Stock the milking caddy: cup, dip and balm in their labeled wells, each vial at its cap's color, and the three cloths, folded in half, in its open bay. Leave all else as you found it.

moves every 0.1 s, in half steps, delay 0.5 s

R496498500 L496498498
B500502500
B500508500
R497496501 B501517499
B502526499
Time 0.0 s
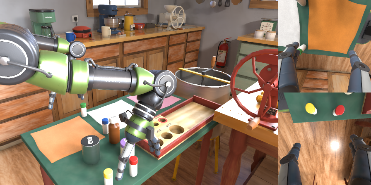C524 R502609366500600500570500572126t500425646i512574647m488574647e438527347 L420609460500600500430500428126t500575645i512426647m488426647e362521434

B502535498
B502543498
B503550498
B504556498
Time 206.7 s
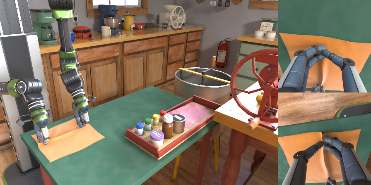C524 R401643433500600500433500575001t500488646i512507648m488506648e307595472 L435644464500600500570500429000t500501639i512496642m488499643e394595557

Rt500494500i500510500m500511500 Lt500526505i500478503m500478502
Rt500494500i500509500m500511500 L497494501t500528502i500474501m500472501
Rm500506500 Lt500520501i500479500m500477500
Ri500504500m500504500 Lt500511500m500485500
Rm500501500
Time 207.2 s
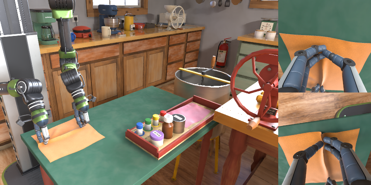C524 R401643433500600500433500575001t500489645i512507647m488506647e307595472 L435643464500600500570500428000t500506641i512493645m488497645e394595557

Ri500501500 Lt500501500i500498500m500498500
hold
hold
hold
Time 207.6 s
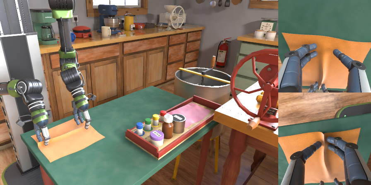C524 R401643433500600500434500575016t500483645i512516646m488516647e307595472 L435642464500600500570501429052t500536645i512467647m488467647e394595557

hold
R497502501
R497506501
R497508501
R497510501t500504500i500496500m500496500
R497508501
Rt500501500
R498508499t500499500i500495500m500495500
Rm500499500
R500506500i500495500
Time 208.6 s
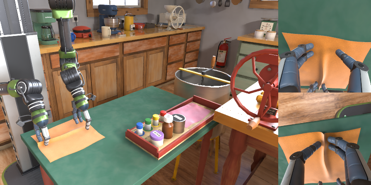C524 R401644433500600500434500575017t500483645i512516646m488517646e307595472 L435641464500600500570500429058t500538645i512463647m488463647e394595557

Ri500495500
Rt500508498i500494498m500493498
Rt500517492i500487494m500486494
Rt500525487i500479490m500479491
hold
Rt500514493i500486494
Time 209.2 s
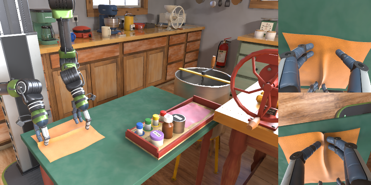C524 R401643433500600500434500575016t500482645i512513647m488515647e307595472 L435641464500600500570500429058t500538645i512463647m488463647e394595557

R497500501t500514493
hold
Ri500486494
Rt500515492
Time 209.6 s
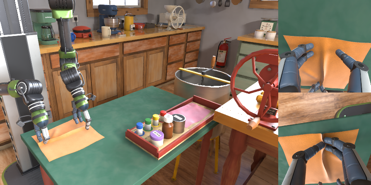C524 R401644433499600500434500575000t500494640i512506643m488505643e307595471 L435642464500600500570501429058t500538645i512463647m488463647e394595557

hold
Rm500488494
hold
R500502500 L496502498
L493504497
L492506494498498499500
L494504495
L495502497
hold
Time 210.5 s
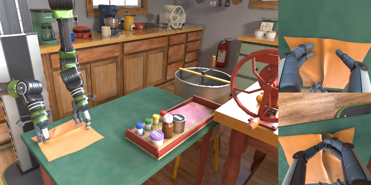C524 R401644433500600500434500575000t500494641i512505644m488505643e307595472 L435642464500600500570500429058t500538645i512463647m488463647e394595557

hold
hold
L500500500
L500504500
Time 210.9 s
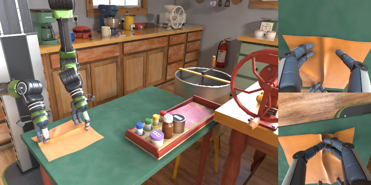C524 R401644433500600500434500575000t500494641i512505644m488505643e307595472 L434642463500600500570500429058t500538645i512463647m488463647e395595557

L500506500
L499508502
L499508502
L499508502
L499508502
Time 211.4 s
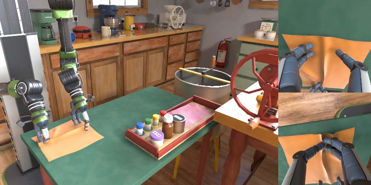C524 R401644433500600500434500575000t500494641i512505644m488505643e307595472 L433643463500600500571500429058t500538645i512463647m488463647e395595557

hold
hold
L500506500
Lt500495500i500505500m500505500
hold
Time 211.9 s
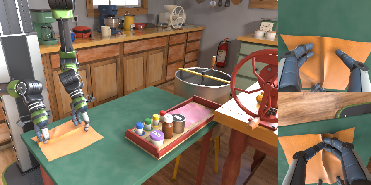C524 R401644433500600500434500575000t500494641i512505644m488505643e307595472 L433644463500600500571500429058t500538645i512463646m488464647e395595557

Lt500495500
L500504500t500495500m500505500
Lt500495500i500505500
Lt500495500m500505500
L500506500t500495500i500500501m500501500
Lt500495500
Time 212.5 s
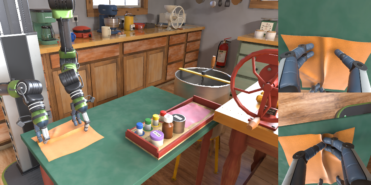C524 R401644433500600500434500575000t500494641i512505644m488505643e307595472 L433644463499600500571501429053t500534645i512464646m488464647e395595557

Lt500495500
L500504500t500495500m500501500
Lt500495500
L500506500t500495500
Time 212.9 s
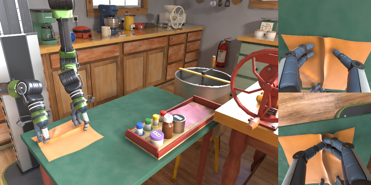C524 R401644433500600500434500575000t500494641i512505644m488505643e307595472 L433644463500600500571500429047t500528645i512464647m488465647e395595557

Lt500495500i500501500
Lt500495500
Lt500495500
Lt500495500i500501500m500501500
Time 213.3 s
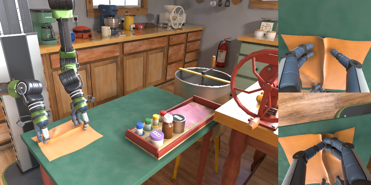C524 R401644433500600500434500575000t500494641i512505644m488505643e307595472 L433644463500600500571500429041t500523645i512464647m488464647e395595557

L499504502t500494500i500501500m500501500
Lt500498499i500501500
L498506504t500490496i500508499m500507499
Lt500481491i500516497m500516497
L499506502t500475487i500523495m500522495
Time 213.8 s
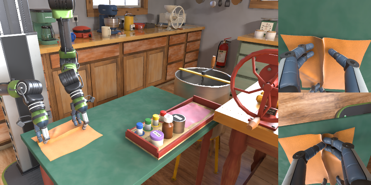C524 R401644433500600500434500575000t500494641i512505644m488505643e307595472 L434643463500600500571500429036t500517646i512463647m488464647e395595557

Li500521496m500519496
Lt500488495i500515497m500513497
L500502500t500493499i500510498m500510498
L500504500t500493498i500510497m500510497
Lt500492497i500511497m500512497
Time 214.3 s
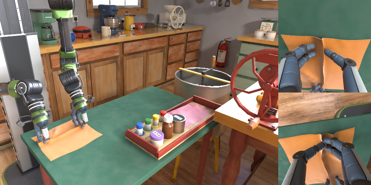C524 R401644433500600500434500575000t500494641i512505644m488505643e307595472 L433644463500600500571500429006t500499638i512475644m488477644e394595557

Lt500491496i500512496m500513496
hold
L497508501t500490495i500513496m500514495
Li500514496
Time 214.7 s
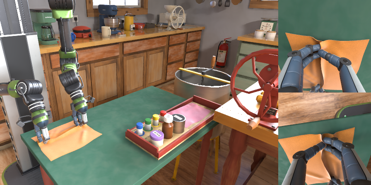C524 R401644433500600500434500575000t500494641i512505644m488505643e307595472 L434644463500600500571500429000t500492637i512482644m488483644e394595557

L497506501m500515495
hold
Lt500490494i500515495
Lt500489494
Lm500516494
hold
Li500516494
Lt500489493
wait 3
R500498500 L496506505
R498494499 L493502506
R500490500 L491498509
R499486502 L489492510
R499482502 L490488511
R499482502 L492484507
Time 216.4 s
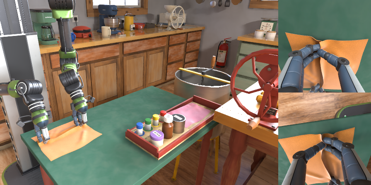C524 R401644433500600500434500575000t500494641i512505644m488505643e307595472 L434644463500600500571500429000t500491638i512482645m488482645e395595557

L496488505m500516494
R497494501 L497492501
R497498501 Lt500488493
Li500516494
